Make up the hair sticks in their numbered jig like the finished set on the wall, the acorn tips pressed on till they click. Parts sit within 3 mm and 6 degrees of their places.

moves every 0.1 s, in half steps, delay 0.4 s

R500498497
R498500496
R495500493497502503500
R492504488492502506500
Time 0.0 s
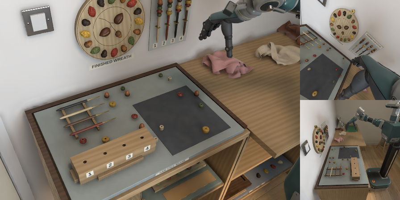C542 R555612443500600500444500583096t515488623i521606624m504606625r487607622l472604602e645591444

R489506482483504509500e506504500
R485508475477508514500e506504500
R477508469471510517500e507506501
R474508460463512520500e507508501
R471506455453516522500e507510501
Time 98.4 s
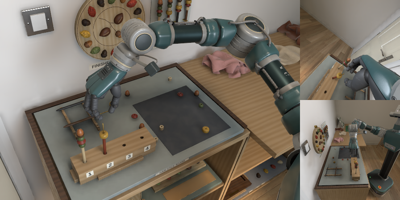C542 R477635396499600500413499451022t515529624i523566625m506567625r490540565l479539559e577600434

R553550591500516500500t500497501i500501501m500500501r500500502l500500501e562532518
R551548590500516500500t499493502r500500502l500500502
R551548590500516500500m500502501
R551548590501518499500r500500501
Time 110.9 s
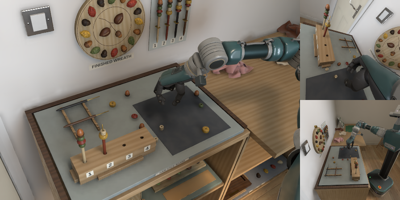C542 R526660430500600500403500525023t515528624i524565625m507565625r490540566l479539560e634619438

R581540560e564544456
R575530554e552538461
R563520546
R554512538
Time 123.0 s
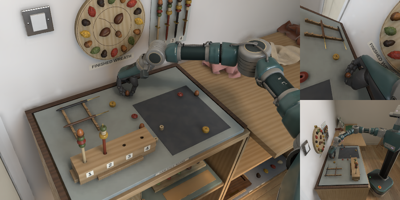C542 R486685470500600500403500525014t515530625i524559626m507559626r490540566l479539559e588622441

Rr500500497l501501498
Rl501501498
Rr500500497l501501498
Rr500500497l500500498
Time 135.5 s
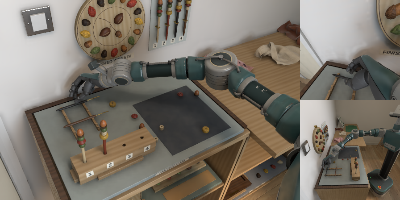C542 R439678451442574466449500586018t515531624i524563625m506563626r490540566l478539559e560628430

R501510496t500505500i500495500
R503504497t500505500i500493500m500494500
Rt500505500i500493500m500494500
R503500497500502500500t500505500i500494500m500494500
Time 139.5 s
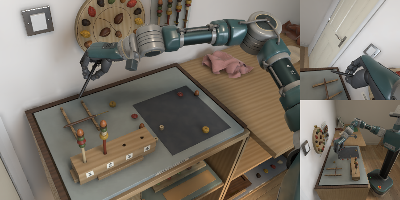C542 R462632425460591510410459513003t515537624i524556626m507554625r490542557l478541551e585596436

R537480453529476494500e524478495
R537486453529476494500
R539492449531476496500
R539502449530476497500
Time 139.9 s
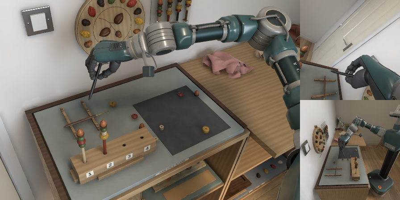C542 R468626418460589523408461489003t515537624i524556626m507554625r490542557l478541551e590593435

R540514450528476496500
R539526451529476494500
R535542456531476496500e511500502
R529554462530476497500e506504503
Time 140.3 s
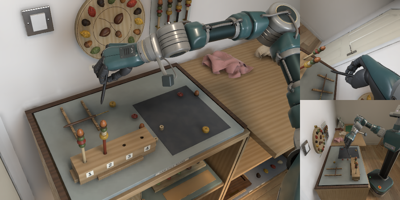C542 R476624409457584534411469466003t515537624i524556626m507554625r490542557l478541551e594590435

R525566469528478496500
R521574473528478496500
R515582481528478496500
R511582485522482496500
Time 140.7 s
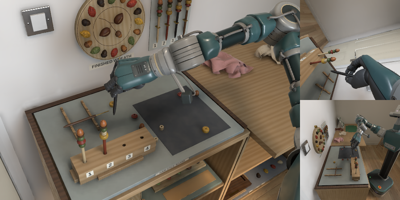C542 R483630401453576544418481446003t515537624i524556626m507554625r490542557l478541551e596590435

R505572491513488498500
R504556493506496500500
R503532497
R501510496500500500500
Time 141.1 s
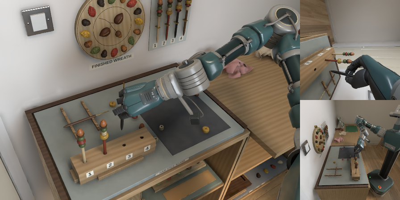C542 R487645397447568551428495431003t515537624i524556626m507554625r490542557l478541551e594596437

hold
hold
R501500499
hold
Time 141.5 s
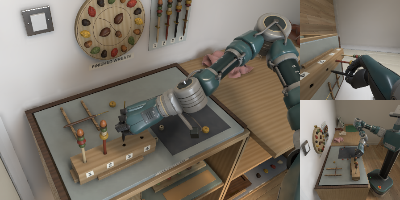C542 R487655396446566552430498429003t515537624i524556626m507554625r490542557l478541551e592601439

R501504499500500497500
R500510497498500496500e497492497
R499516499497500494500
R500520497
R501524499
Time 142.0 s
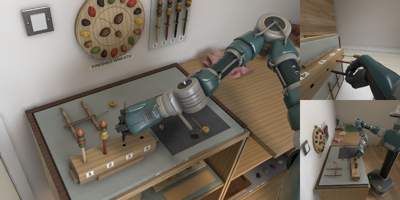C542 R487655396446567551430498429003t515537624i524556626m507554625r490542557l478541551e592600438

R503528497
R500524497
R500512497
hold
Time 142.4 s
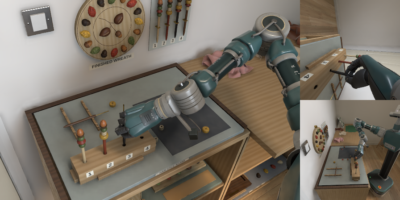C542 R487659396448569550430499429003t515537624i524556626m507554625r490542557l478541551e591601438

hold
hold
hold
hold
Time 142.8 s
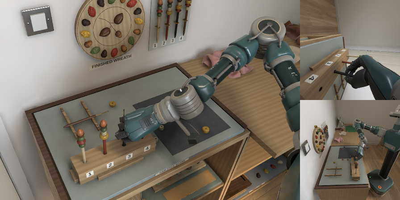C542 R487662396448569550430499429003t515537624i524556626m507554625r490542557l478541551e590603439

R501500499
R500500500
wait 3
R501514496
R501530496
R501536499
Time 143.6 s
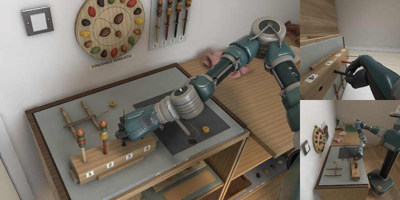C542 R487662396448569550430499429003t515537624i524556626m507554625r490542557l478541551e590603439

R500528500t500506499i499495499m499499500
R501516499t500502500i500498500m500499500
Rt500499500i500500499m500501500
Ri500501499
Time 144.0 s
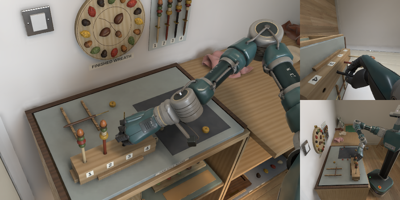C542 R487667396448569550430499429003t515537624i524556626m507554625r490542557l478541551e589607440

Rt500498499i499502499m500502499
R500500497t500497500i499502500m500503500
R500500497t500494500i500507500m500507500r500499501l500499501
Ri500507500m500508501r500499504l500499504
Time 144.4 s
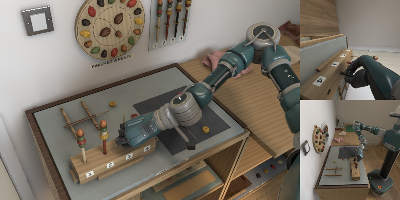C542 R487669396448569550430499429005t515536624i524558626m507555625r490542557l478541551e589609440

Rt500496500i500505500m500506500l500499503
Ri500501500r500499503l501498504
R508494488r500498504l501499504
R523484475l501499504
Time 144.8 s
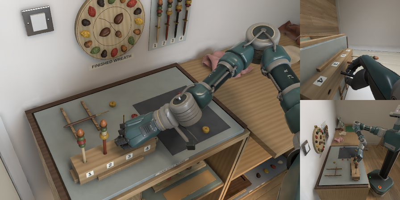C542 R487669397448569550430499429016t515531624i524564626m507561625r490541558l478540553e589609440

R539468466499500499500r500499503
R548452468493504493500r500500502e530462497
R543454488487506488500l500500501e539458495
R529472524479508484500r500501501e554466497
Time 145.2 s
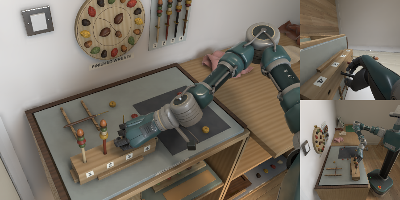C542 R489668395448569550430499429020t515530624i524565626m507564625r490539563l479539558e589608440

R513494555475510480500r500501501e554478500
R500506565472512477500e538484500
R495512563472510477500e518502501
R492516560472510477500e512524508
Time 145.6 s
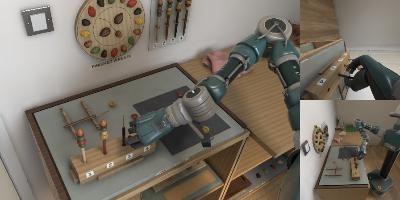C542 R498661393455577546427498431020t515530624i524565626m507564625r490540565l479539559e597601439

R492518563472510480500e506528508
R495520565475510480500e502526507
R496516564478508483500e500522506
R500512554485506487500
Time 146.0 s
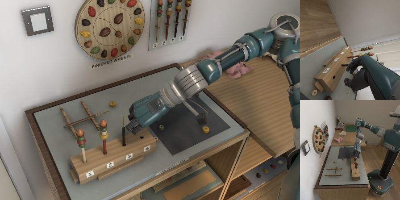C542 R497663406471590532422497437020t515530624i524565626m507564625r490540566l479539560e602601440

R500506538493504493500
hold
hold
hold
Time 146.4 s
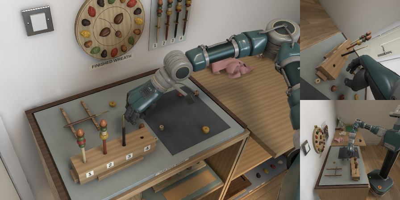C542 R497667419484597518418497443020t515530624i524565626m507564625r490540566l479539560e602606441

hold
hold
Rt500496501i500505501m499497499
Rt500484503i498518503m499486488
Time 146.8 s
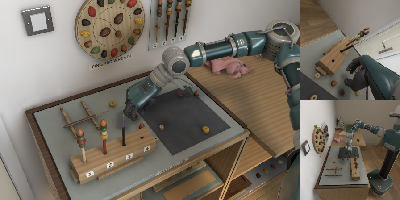C542 R497667421485597518418497443020t515530624i524565626m507564625r490540566l479539560e602607441

Rt500470502i498531501m499479470
Rt501467499i495532498m500483456
Rt500473496i494524495
Ri494512496m501501480
Rm500501492
hold
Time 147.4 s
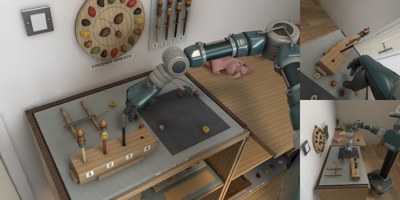C542 R497667421485597518418497443043t515509627i522588628m505546604r490540566l479539560e602607441

hold
hold
hold
hold
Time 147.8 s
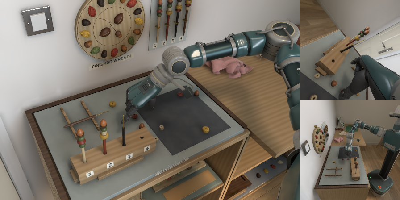C542 R497667421485597518418497443069t515488623i516602625m506544575r490540566l479539560e602607441

R500500500t500503501i499500500
R500504508499500499500t500510501i499494500
R498510517t500515501i499489500
R498516526496502496500t500513499i500489498
R497518530493502496500t500510495i500489491
R496520534490504493500t500510488i501488483
R495522538490504491500t501511484i501489485
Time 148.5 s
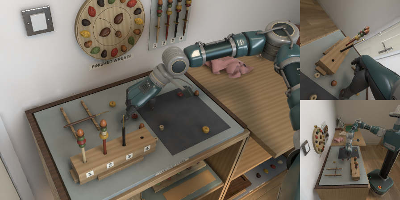C542 R497668422485597517418497443061t515494625i515598626m506543574r490540566l479539560e602608441

R493524540488504489500t501509487i502490491
R493526537488504489500t501510492i501497497
R496526534490506491500t500503497i501497499
R497524530491504492500t500504499i500497500
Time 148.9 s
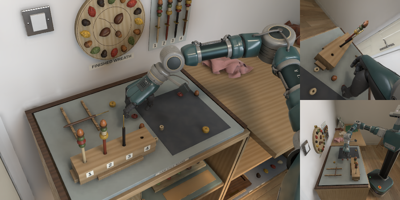C542 R496672429489599512416497445036t515510617i515580613m506543574r490540566l479539560e600611442

R497522524491504495500t500499500i500498500
R497520521494502497500t500503499i500496499m501500498r500500498l500501498
R498518517497502497500t500502500i500499500m501500500r500500501l500501500e484510499
R499514513t500501500i500498500r499500500e487506499
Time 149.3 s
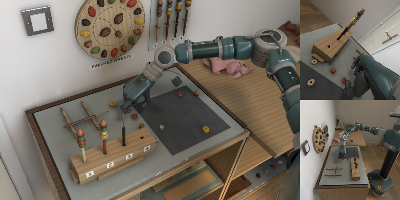C542 R495678437497600504415499448024t516520606i517574607m506543574r490540566l479539560e595615442

Ri500501501m500500501r500500501l500500501e490500499
R500502500t501501500
Ri500501500
Rt500501500
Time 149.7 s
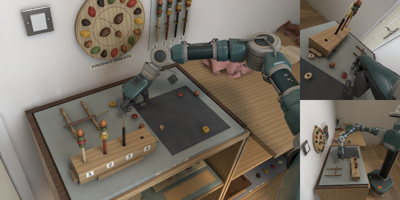C542 R494682441499600499414499449020t516522606i517571607m507543574r490540565l478540559e592617442

R501502496
R501516490
R499530486
R499534489
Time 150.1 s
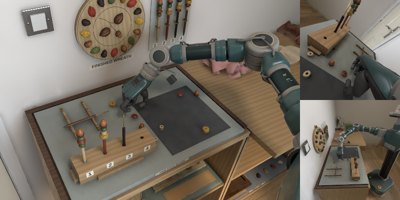C542 R494683442499600500414499449020t517523606i517571608m506543574r490540566l478540559e592617442

R500530494t500502500i500497500
R500522497t501505500i501495500
R500512497
R500504497i501495500
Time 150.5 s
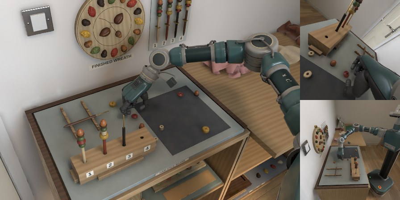C542 R494687440500600500414499449020t517523606i517572608m506543574r490540566l478540559e591619442

Ri500495500
Rt500501500i500495500
Rt500499500i499500500
Rt500500499i501499499m500500499r500500499
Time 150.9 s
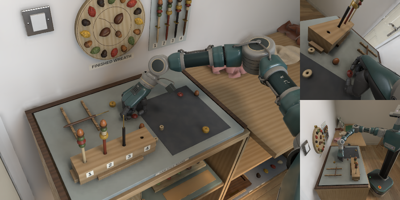C542 R494691440499600500414499449013t517527606i518567608m506543574r490540566l478540559e591621442

Rt500502499i501497498m500500497r500500497l501500497
hold
Rt500503500i500496499m500500497r500500497
Rm500500497r500500497l500500498
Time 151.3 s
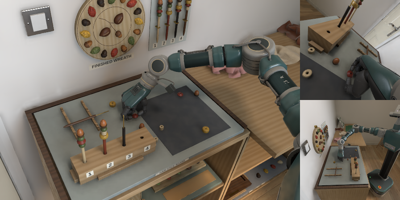C542 R494691440499600500414499449012t517527606i518564608m506543574r490540566l478540559e591621442

Rt500503499i500496499m500500497l500500498
Rm500500497r500500497l500501498
Rm500500497l501501498
hold
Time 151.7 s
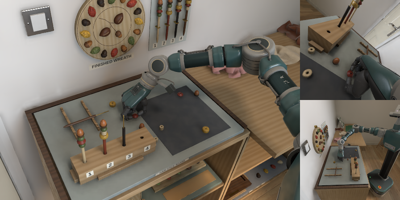C542 R494691440499600500414499449010t517528606i518563607m507543571r490540562l479540557e591621442

R501494496m500500497r500501498l500501498
R501486496
R501468496
R500450494t500501499m500501499r499501499
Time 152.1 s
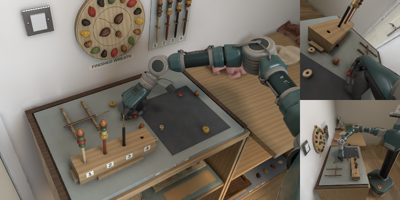C542 R494691440499600500414499449009t518530606i518563608m507544567r490540559l479540554e591621442

R498424482e503462497
R494406468
R491396451
R487400440
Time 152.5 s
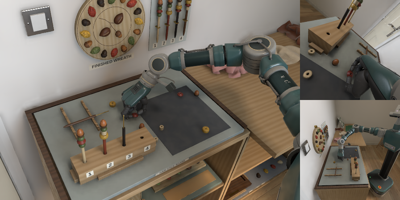C542 R494687440499600500414499449008t518530606i518563608m507544564r490541558l478541552e592619442

R485406430e491454489
R484412423e485452487
R483418414e482450484
R483426412
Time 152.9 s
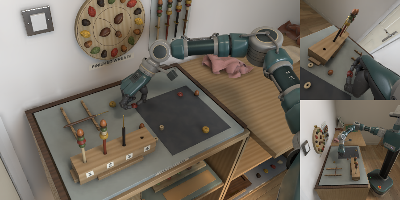C542 R492669433499600500414499449009t518530606i518563608m507545564r490542557l478541552e593609441

R482438413
R485452419
R485470430
R489480444e482478487
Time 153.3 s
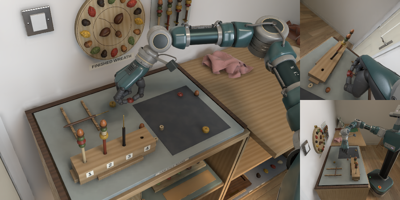C542 R489651417500600500414500449009t518530606i518563608m507545564r490542557l478541552e590599437

R494492465
hold
hold
hold
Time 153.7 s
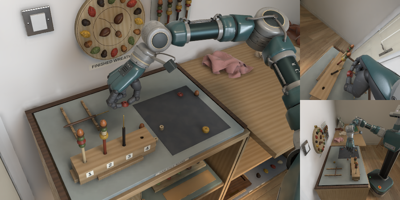C542 R486643402500600500414500449009t518530606i518563608m507545564r490542557l478541552e585593434

R504508493
R505516488
R504518490
R503514494
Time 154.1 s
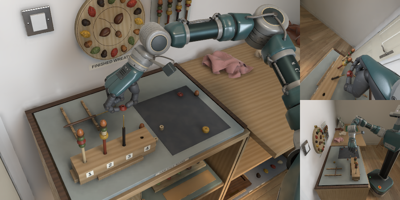C542 R485642400500600500414500449009t518530606i518563608m507545564r490542557l478541552e585592434

R501514496
R501516496
R500512497
hold
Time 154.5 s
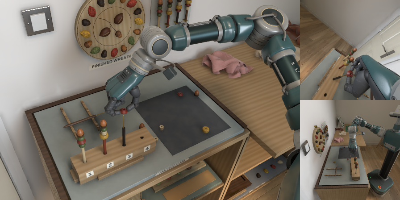C542 R486645398500600500414500449009t518530606i518563608m507545564r490542557l478541552e585593434

hold
hold
R501516496
R501532493
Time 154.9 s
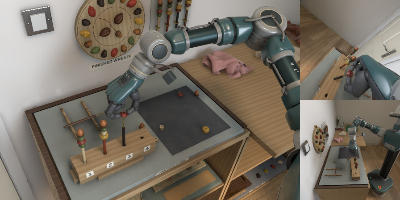C542 R486648398500600500414500449009t518530606i518563608m507545564r490542557l478541552e584594435

R501542493e494512503
R501538493e493510502
R501534493e493510502
R501530493t499501499r500501500e494512503
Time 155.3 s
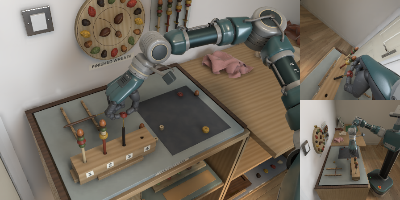C542 R486650398500600500414500449009t518530606i518563608m507545564r490542557l478541552e584595435

R501518496t500501500i500499500r500501500e496508502
R501508496t500499500i500501500r500499500
R500502497500500500500t500498500i500501500r500499500
Rt500497501i500502500
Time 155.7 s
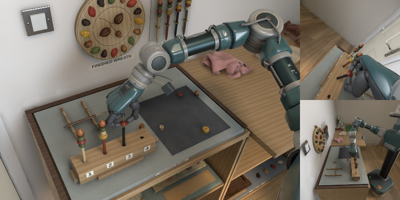C542 R486657397500600500414500449009t518530606i518563608m507545564r490542557l478541552e583597435

Rt500497501i500502500
Rt500497500i500503500
Rt500499500m500500502r500500502l500499501
Rm500499505
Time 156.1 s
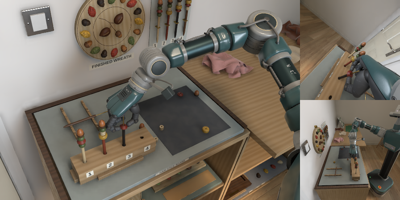C542 R486659397500600500414500449011t518528606i518564608m507545564r490541557l478541552e583597435

Rm500500506r500499506l501497503
Rm500500506l501498503
R503484497m500500505r500500504l501499505
R503460497m500499504r500500502
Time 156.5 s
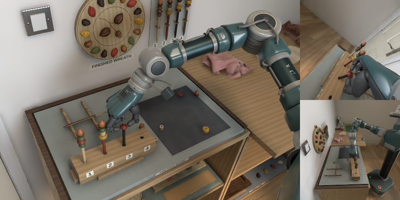C542 R486659397500600500414500449016t518525606i518567608m507544565r490541558l478541553e583597435

R498454511r500500502
R492468536r500500502l500500501
R487498556l500500501
R488520564e496524507
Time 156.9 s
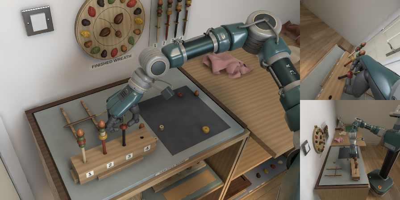C542 R486657397500600500414500449015t518526607i518568608m507544572r490540564l479539557e584596435

R489526557
R491520549
R494510530
R498504514
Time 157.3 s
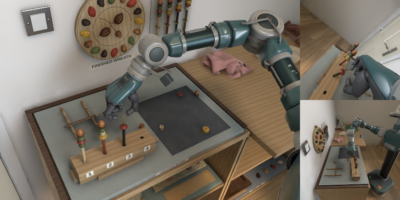C542 R484653405500600500414500449015t518526607i518568608m507543574r490540566l479539559e584599436

hold
hold
hold
hold
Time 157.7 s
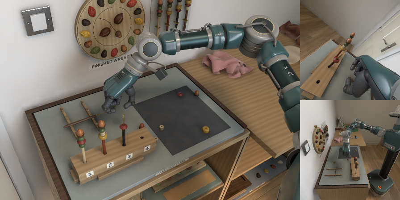C542 R482657414500600499414500449015t518526607i518568608m507543574r490540566l479539559e583602437

hold
Rt500497505i499505507m499500506
Rt500487514i500517515m499504523
Rt499473517i501530516m498527544
Rt500469512i504531509m500552545
Rt500475503i505517502m499558527
Rt498488499i505506500m502534508
